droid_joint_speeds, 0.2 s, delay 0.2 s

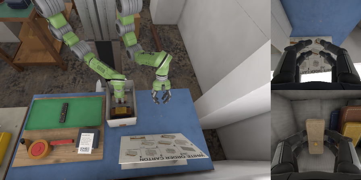R joints -45 -6 63 37 39 -116 84, 395 122 864, -1 -1 -100, 100 0 -1, 42, tips 18 -30 146, 18 29 146, -18 29 146, -18 -29 145. L joints 26 -16 54 92 55 -132 -66, 499 372 1032, 44 9 -89, -1 99 10, 20, tips 18 18 147, 18 -18 146, -18 -18 146, -18 18 146. Torso joints 772. Base. Camera 786 160 1713, -47 8 -88, 8 100 5

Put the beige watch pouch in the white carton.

[0.00, 0.03, -0.03, -0.02, -0.01, 0.03, -0.02, 0.78, 0.000, 0.000, 0.000, 0.000, 0.000, 0.000, 0.000, 0.000, 0.000, 0.000, 0.000, 0.000, 0.00, 0.01, 0.00, -0.01, 0.00, 0.00, -0.01, 0.84, 0.000, 0.000, 0.000, 0.000, 0.000, 0.000, 0.000, 0.000, 0.000, 0.000, 0.000, 0.000, 0.000, 0.000, 0.000, 0.00]
